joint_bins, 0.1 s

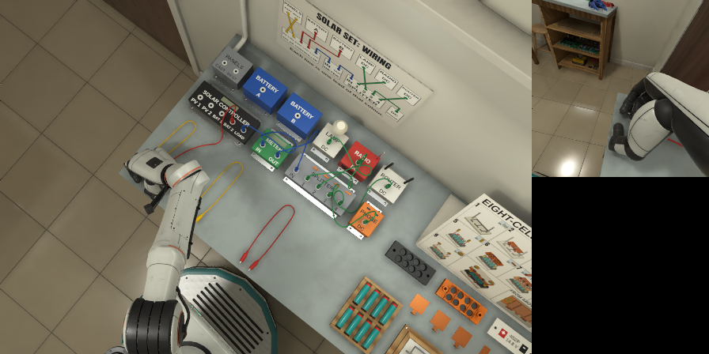R joints -43 27 107 43 57 -95, 325 485 4, -37 0 -93, 2 100 -1, 10, tips 24 44 155, 25 89 157, 9 62 105, -14 57 94, -30 55 85. Torso joints 431. Base. Camera 441 90 1404, 12 11 -99, 72 -70 1

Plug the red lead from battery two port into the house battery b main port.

129 130 125 127 129 128 19 128 128 128 128 128 128 128 128 128 128 128 128 128 128 128 128 128 128 128
